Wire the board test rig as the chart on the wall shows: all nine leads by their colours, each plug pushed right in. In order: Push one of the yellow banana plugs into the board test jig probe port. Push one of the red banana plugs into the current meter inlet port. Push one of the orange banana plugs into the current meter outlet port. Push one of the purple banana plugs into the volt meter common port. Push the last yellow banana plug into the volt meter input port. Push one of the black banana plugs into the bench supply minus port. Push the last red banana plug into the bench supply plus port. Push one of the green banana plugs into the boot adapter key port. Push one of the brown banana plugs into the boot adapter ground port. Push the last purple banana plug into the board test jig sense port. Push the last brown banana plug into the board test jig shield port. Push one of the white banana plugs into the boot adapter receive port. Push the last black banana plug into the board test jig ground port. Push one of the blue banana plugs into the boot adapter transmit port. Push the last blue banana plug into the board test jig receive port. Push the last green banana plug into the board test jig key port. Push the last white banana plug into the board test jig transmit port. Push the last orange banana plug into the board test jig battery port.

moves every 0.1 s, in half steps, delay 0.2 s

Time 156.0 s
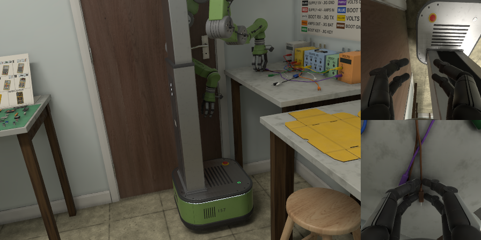C521 R613610731500600500431501428000t518493647i518510647m482513647r482487647e568549669 L526676739476597496518500402050t518533646i518467646m482467646r482533646e485564740

Rt500508496i500490496m500494498r500506498
Rt500520489i500474486m500477490r500523490
Rt500529481i500461473m500464479r500535479
Rt500533478i500457468m500461474r500538474
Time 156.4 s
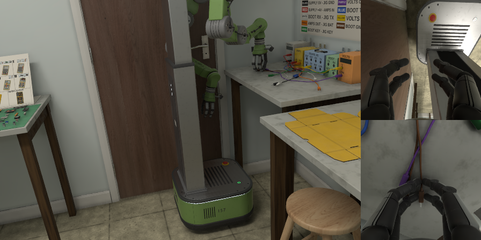C521 R613610732501600500431501428000t518494648i518509648m482513646r482488646e568549669 L526676739476597496518500402050t518533646i518467646m482467646r482533646e485564740

Rt500528481i500461471
R499498498t500528481
R499482498499504503500
R503458492501516502500m500463475
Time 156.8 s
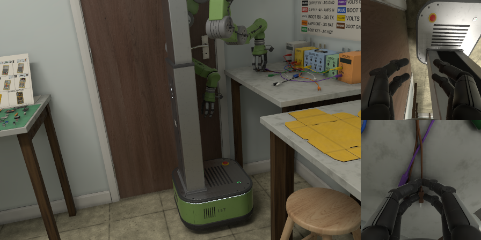C521 R613610731501600500431500428000t519498646i518506646m482511645r482490645e568549669 L526676739476597496518500402050t518533646i518467646m482467646r482533646e485564740

R512436477500536500500
R525434457500550500500
R539454433500556500500
R550474415500558500500
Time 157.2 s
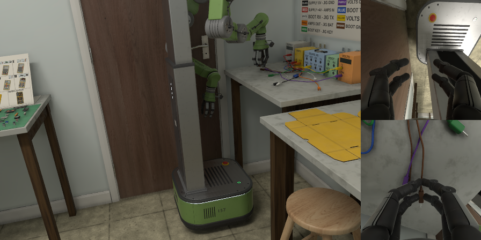C521 R614601728500600500419500441000t519498646i518507646m482511645r482490645e568547668 L526676739476597495518500402050t518533646i518467646m482467646r482533646e485564740

R553486407498558501500
R555488406498558501500i500460470
R555490406498560501500e505492472 Le500502500
R555488406497560499500
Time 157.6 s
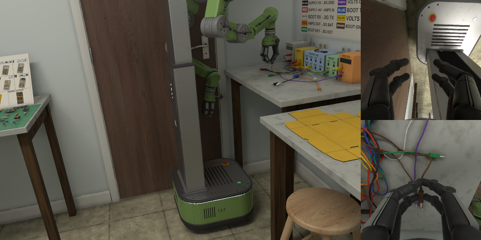C521 R625595711500600500402500479000t519498646i518507646m482511645r482490645e568546661 L526676739476597496518500402050t518533646i518467646m482467646r482533646e485564740

R553490405497558499500
R553488407497558499500
R555490406498558501500
R555490406498558501500
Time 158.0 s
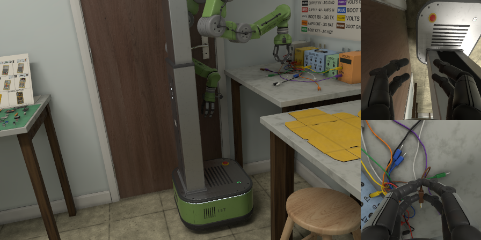C521 R635593694500600500401500517000t519498646i518507646m482511645r482490645e570545656 L526676739476597496518500402050t518533646i518467646m482467646r482533646e485564740

R553490407497556499500
R554488409499556498500
R553488407499558498500
R554490409497558499500
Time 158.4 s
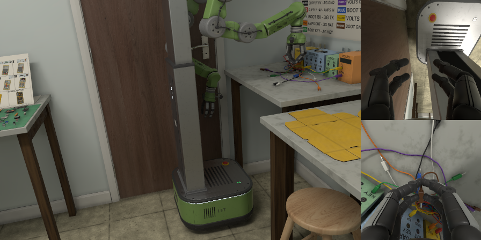C521 R648591672499600500420500560000t519498646i518507646m482511645r482490645e575545652 L526676739476597496518500402050t518533646i518467646m482467646r482533646e485564740

R555498411497558499500
R557512421499558498500
R556540443499556498500
R551556467499550498500
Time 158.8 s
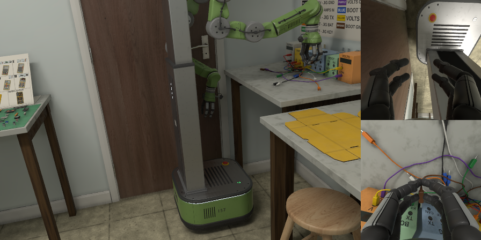C521 R660590653499600500452500588000t519498646i518507646m482511645r482490645e584544648 L526676739476597496518500402050t518533646i518467646m482467646r482533646e485564740

R537554484499532498500
R522538495499514498500
R507518501
hold
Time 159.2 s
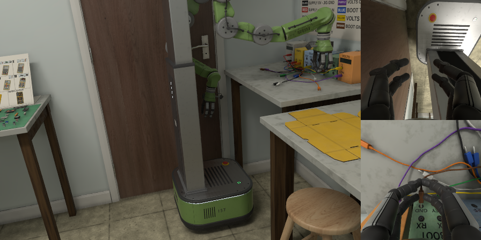C521 R670600646499600500481500598000t519498646i518507646m482511645r482490645e593548645 L526676739476597496518500402050t518533646i518467646m482467646r482533646e485564740

R496498502499500498500
R498500501499500498500
hold
hold
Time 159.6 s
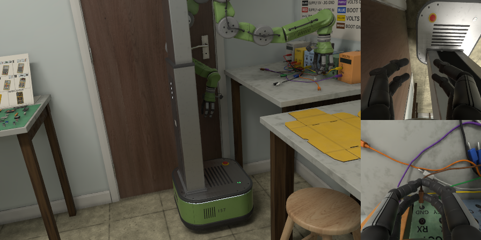C521 R670602646499600500482500598000t519498646i518507646m482511645r482490645e594549645 L526676739476597496518500402050t518533646i518467646m482467646r482533646e485564740

R498498501
hold
R498498501
hold
